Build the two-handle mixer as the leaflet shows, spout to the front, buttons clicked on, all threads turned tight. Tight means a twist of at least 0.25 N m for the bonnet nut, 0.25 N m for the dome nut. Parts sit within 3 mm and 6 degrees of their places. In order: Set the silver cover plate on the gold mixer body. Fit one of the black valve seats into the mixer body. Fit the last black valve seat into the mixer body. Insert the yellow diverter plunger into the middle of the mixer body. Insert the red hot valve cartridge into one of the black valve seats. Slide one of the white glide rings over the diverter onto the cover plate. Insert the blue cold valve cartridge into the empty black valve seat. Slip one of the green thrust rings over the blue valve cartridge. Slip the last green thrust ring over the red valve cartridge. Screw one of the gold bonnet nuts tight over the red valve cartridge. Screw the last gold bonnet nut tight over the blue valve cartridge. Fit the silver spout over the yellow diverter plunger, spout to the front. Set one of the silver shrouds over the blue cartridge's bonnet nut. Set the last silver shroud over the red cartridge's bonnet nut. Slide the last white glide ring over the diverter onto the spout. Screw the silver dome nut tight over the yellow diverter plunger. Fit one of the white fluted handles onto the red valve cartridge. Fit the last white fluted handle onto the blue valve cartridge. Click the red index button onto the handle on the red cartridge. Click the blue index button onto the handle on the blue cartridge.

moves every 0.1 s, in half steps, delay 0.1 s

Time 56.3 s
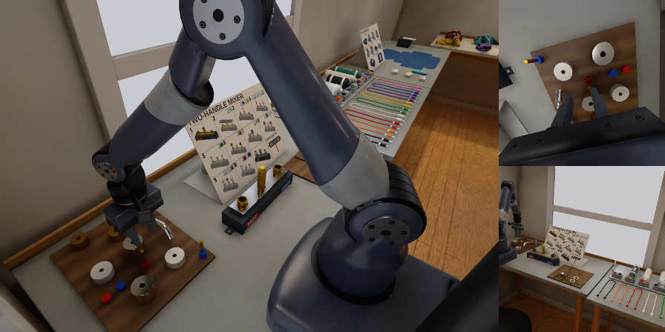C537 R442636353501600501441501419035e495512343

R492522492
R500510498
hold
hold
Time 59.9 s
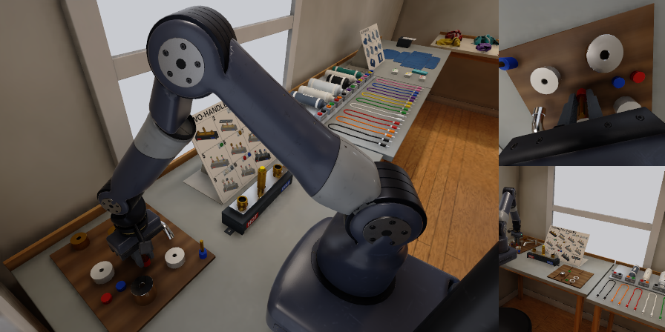C537 R440654352501600500441501419020e485524343

R549426533
R565436546
R575450554
R579460557
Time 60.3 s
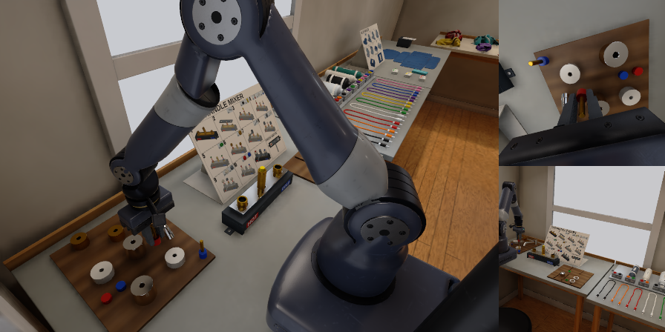C537 R449639359500600500441500419020e497511346

R582468559
R582472560500500500500
R584478560
R587484562
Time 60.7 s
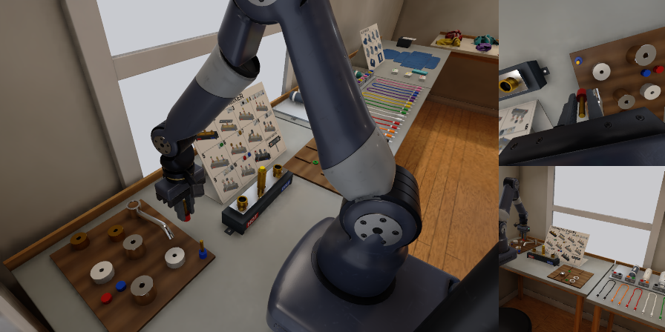C537 R467631371500600500441500419020e510503351

R585490562
R585494562
R584502560
R579512557
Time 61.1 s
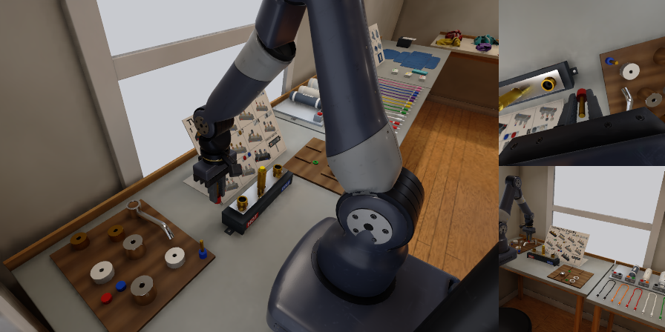C537 R486629385500600499441499419020e521499357

R563524547
R545532534
R523530517
R509524504
